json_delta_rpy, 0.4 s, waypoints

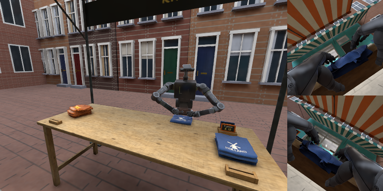R 557 -47 -10, 88 19 -43, 42 8 90, 88, tips 15 -5 125, 21 98 126, 4 98 125, -12 99 122, -27 95 107. L 567 78 -10, 85 -32 -43, -40 15 -90, 88, tips 15 5 124, 21 -98 126, 4 -98 125, -12 -98 121, -28 -98 105. Base. Camera 1970 59 545, -92 -33 -22, -33 94 0

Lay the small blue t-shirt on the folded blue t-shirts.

{"right": {"position": {"x": 33.4, "y": -2.5, "z": -0.4}, "rotation": {"roll": 0.0, "pitch": -2.6, "yaw": 0.0}, "thumb": {"thumb_x": 0.3, "thumb_y": 0.7, "thumb_z": 0.1}, "index": {"index_x": -0.1, "index_y": -0.8, "index_z": 0.1}, "ring": {"ring_x": 0.1, "ring_y": 0.4, "ring_z": 0.0}, "little": {"little_x": -0.7, "little_y": 3.2, "little_z": -1.8}}, "left": {"position": {"x": 34.1, "y": -2.5, "z": 0.8}, "rotation": {"roll": -0.3, "pitch": -2.4, "yaw": 0.0}, "thumb": {"thumb_x": 0.1, "thumb_y": -0.6, "thumb_z": 0.1}, "index": {"index_x": -0.1, "index_y": 0.9, "index_z": 0.1}, "middle": {"middle_x": 0.0, "middle_y": -0.4, "middle_z": 0.0}, "ring": {"ring_x": 0.2, "ring_y": 0.3, "ring_z": -0.1}, "little": {"little_x": 0.1, "little_y": -0.1, "little_z": 0.0}}, "base": {"forward": 0.1, "left": 0.0, "turn_left": 0.0}}
